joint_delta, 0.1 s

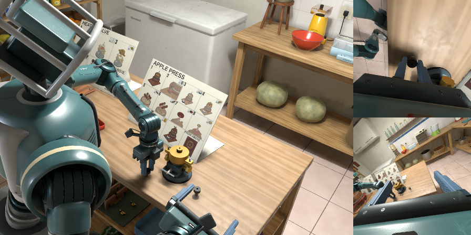R joints -10 29 62 138 -78 82 -7, 328 -343 357, 81 56 -18, 50 -82 -28, 110. L joints 69 43 -97 114 67 -78 10, 366 148 33, 0 0 -100, 91 41 0, 27. Torso joints 406. Base. Camera 3 -795 949, 37 75 -55, 92 -39 8

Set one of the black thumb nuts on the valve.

L500500500500500500500473 B500500500
